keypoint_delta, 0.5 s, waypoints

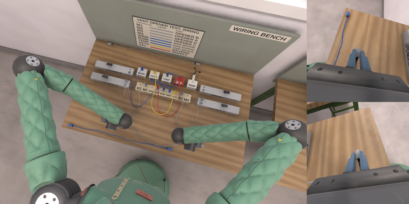R 278 1187 70, 68 71 -18, -25 -1 -97, 13. L -303 1176 222, -68 71 17, 25 0 97, 13. Base. Camera 1265, 0 96 28, 100 0 0

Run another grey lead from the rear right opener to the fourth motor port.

R581405619392562517398562541 L641416559603564458609563482 B500500500
